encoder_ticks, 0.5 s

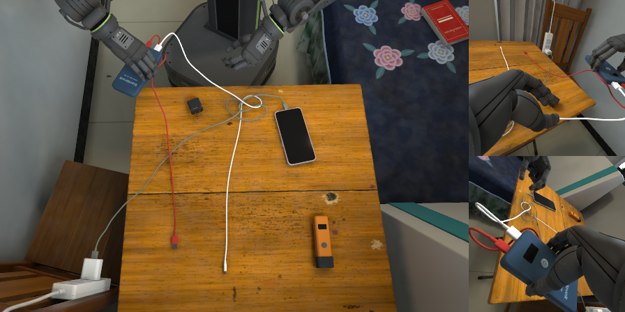R joints 65 12 -69 82 81 -67 -34, 497 98 807, 5 1 -100, -8 100 1, 63, tips 14 0 105, 17 76 106, 2 75 105, -11 75 102, -23 70 92. L joints -66 63 32 138 43 -17 80, 351 263 792, 24 -75 -62, -94 -34 5, 21, tips 12 -23 104, 20 -56 106, 5 -56 105, -8 -33 55, -18 -33 50. Torso joints 603. Base. Camera 810 559 1551, -29 -17 -94, -51 86 0
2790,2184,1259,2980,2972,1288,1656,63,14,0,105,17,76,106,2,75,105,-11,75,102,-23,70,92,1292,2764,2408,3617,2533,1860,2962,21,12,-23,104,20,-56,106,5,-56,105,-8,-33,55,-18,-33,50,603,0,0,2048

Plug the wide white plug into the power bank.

2790,2186,1261,2980,2974,1287,1655,48,15,46,98,17,49,103,3,60,103,-11,70,102,-23,70,92,1298,2763,2403,3618,2530,1855,2965,21,12,-23,104,20,-56,106,6,-56,105,-8,-33,55,-18,-33,50,603,6,-4,2066
